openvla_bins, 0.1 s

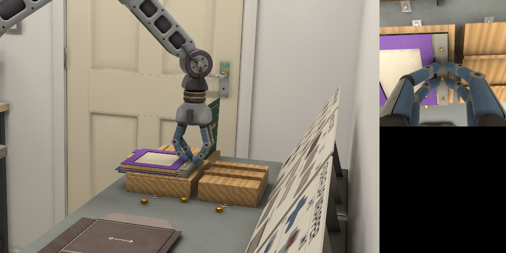R 8 80 1559, -3 98 21, 96 9 -26, 8, tips 18 -12 146, 18 12 146, -18 13 145, -18 -14 146. Camera 1304, 4 -98 -21

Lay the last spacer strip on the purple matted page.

128 128 128 128 128 128 0 128 124 129 128 133 130 128 133 130 128 123 130
